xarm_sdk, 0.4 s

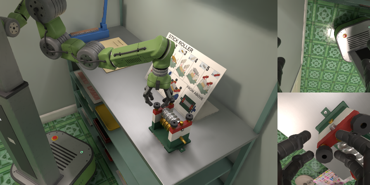R 150 -661 160, 0 0 -100, 28 -96 0, 37, tips 19 -27 146, 18 26 147, -18 25 146, -18 -25 146. L 418 257 161, 0 0 -100, -38 -92 0, 126, tips 18 74 147, 18 -74 147, -18 -74 147, -18 74 147. Base. Camera -535 -936 809, 68 36 -63, 48 -88 2
right.set_servo_cartesian([150.0, -661.3, 159.7, 179.8, -0.1, 16.3])
right.set_gripper_position(249)
right.move_thumb(18.6, -26.8, 146.4)
right.move_index(18.4, 26.2, 146.6)
right.move_middle(-18.4, 24.8, 146.2)
right.move_ring(-18.4, -24.9, 146.0)
left.set_servo_cartesian([418.3, 256.5, 161.0, -179.9, 0.1, -22.5])
left.set_gripper_position(850)
left.move_thumb(18.4, 74.0, 146.6)
left.move_index(18.4, -74.1, 146.5)
left.move_middle(-18.4, -74.1, 146.5)
left.move_ring(-18.4, 74.1, 146.5)
base.move(0.0, 0.0, 0.0)

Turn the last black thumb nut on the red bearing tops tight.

right.set_servo_cartesian([138.8, -649.8, 159.6, 179.8, 0.0, 69.0])
right.set_gripper_position(247)
right.move_index(18.4, 26.0, 146.5)
right.move_middle(-18.4, 26.5, 146.3)
right.move_ring(-18.4, -26.1, 146.3)
left.set_servo_cartesian([418.0, 256.2, 161.2, -180.0, 0.1, -22.5])
